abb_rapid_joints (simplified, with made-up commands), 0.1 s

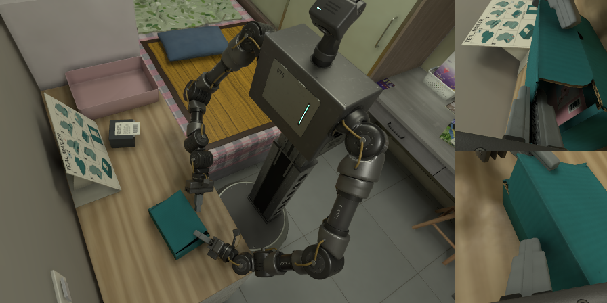R joints 23 24 -67 96 -17 -34 11, 443 9 83, 41 61 -68, 91 -23 34, 0. L joints 39 33 -103 67 29 32 -19, 502 104 96, 39 -91 -15, -29 3 -96, 5. Torso joints 929. Base. Camera 750 398 1227, -41 -40 -82, -82 56 14
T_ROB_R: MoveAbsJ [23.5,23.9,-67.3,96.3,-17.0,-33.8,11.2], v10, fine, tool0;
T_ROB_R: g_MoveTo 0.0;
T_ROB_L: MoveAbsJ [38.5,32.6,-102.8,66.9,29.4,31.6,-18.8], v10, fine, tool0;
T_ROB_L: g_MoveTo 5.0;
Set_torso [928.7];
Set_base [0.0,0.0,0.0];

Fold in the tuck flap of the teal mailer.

T_ROB_R: MoveAbsJ [23.6,23.8,-67.2,95.8,-17.1,-33.6,11.1], v30, fine, tool0;
T_ROB_R: g_MoveTo 0.2;
T_ROB_L: MoveAbsJ [38.0,32.2,-102.9,66.1,29.6,32.1,-19.2], v40, fine, tool0;
T_ROB_L: g_MoveTo 0.2;
Set_base [-0.2,0.0,0.0];
